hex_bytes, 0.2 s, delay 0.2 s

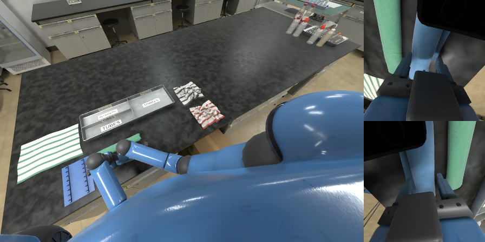R -306 786 241, -12 97 21, -48 -24 84, 63. L -418 785 176, -12 97 21, 48 24 -84, 63. Base. Head -21 59. Camera 1590, 0 86 52, 100 0 0

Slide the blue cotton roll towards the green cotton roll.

7FC8007D98368028004BC7FD8107E17CA7FD800497800800800800800
